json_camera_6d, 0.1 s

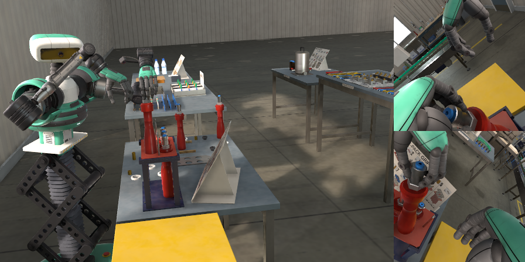R -303 -123 1579, 6 96 27, 100 -8 5, 38, tips 15 20 125, 21 73 126, 4 73 126, -12 74 122, -28 76 109. L -221 -149 1718, 8 99 9, -12 -8 99, 20, tips 15 -30 124, 22 -66 125, 4 -65 126, -13 -59 122, -28 -61 110. Base. Camera 799, -5 -96 -28
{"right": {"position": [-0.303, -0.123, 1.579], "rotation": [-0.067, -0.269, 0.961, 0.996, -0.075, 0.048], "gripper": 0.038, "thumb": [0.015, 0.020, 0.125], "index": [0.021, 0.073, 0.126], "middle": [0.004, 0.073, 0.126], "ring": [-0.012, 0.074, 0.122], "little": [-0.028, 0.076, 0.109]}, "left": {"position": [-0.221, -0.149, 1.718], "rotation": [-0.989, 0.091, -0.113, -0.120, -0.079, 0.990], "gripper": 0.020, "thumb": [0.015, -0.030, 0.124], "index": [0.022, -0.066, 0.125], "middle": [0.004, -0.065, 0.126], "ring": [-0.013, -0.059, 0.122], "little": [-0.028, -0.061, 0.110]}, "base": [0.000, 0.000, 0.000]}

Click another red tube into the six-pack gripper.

{"right": {"position": [-0.304, -0.123, 1.579], "rotation": [-0.067, -0.269, 0.961, 0.996, -0.076, 0.048], "gripper": 0.038, "thumb": [0.015, 0.020, 0.125], "index": [0.021, 0.073, 0.126], "middle": [0.004, 0.073, 0.126], "ring": [-0.012, 0.074, 0.122], "little": [-0.028, 0.076, 0.109]}, "left": {"position": [-0.216, -0.112, 1.701], "rotation": [-0.989, 0.092, -0.112, -0.127, -0.172, 0.977], "gripper": 0.005, "thumb": [0.016, -0.052, 0.116], "index": [0.020, -0.050, 0.120], "middle": [0.005, -0.055, 0.121], "ring": [-0.013, -0.059, 0.122], "little": [-0.028, -0.061, 0.110]}, "base": [0.000, 0.000, 0.000]}
